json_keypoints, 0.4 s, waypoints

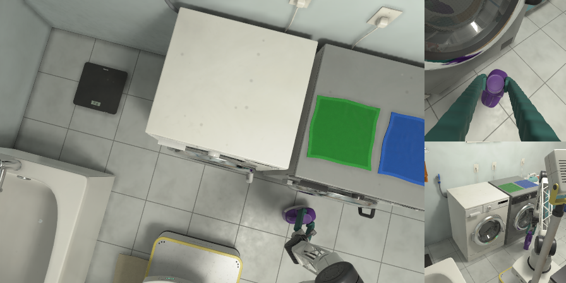R 625 -539 286, 30 -30 -90, -71 -71 0, 56. Camera 730 49 2171, 10 2 -99, 25 -97 1
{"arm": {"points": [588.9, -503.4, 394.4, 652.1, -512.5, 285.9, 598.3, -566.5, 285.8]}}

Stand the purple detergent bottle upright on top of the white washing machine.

{"arm": {"points": [606.3, -349.4, 423.5, 664.5, -366.4, 314.7, 613.5, -409.4, 314.6]}}
